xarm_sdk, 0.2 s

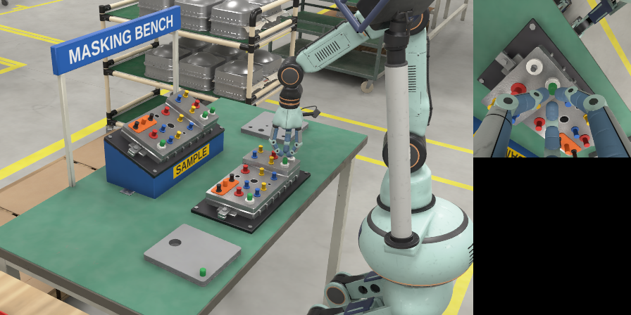R 289 82 123, -1 0 -100, -32 95 0, 11, tips 0 -13 147, 11 6 147, -12 7 147. Base. Camera -379 1573 949, 43 -77 -46, -86 -51 4
arm.set_servo_cartesian([288.8, 82.3, 122.9, 179.8, -0.2, -161.1])
arm.set_gripper_position(64)
arm.move_thumb(0.0, -13.2, 146.6)
arm.move_index(11.1, 6.4, 147.0)
arm.move_middle(-12.0, 7.0, 146.6)
base.move(0.0, 0.0, 0.0)

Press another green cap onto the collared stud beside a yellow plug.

arm.set_servo_cartesian([288.7, 82.1, 121.3, 179.6, 0.0, -161.4])
arm.set_gripper_position(6)
arm.move_thumb(0.0, -8.1, 146.6)
arm.move_index(6.1, 3.4, 147.0)
arm.move_middle(-8.0, 4.5, 146.6)
base.move(-0.1, 0.2, 0.0)
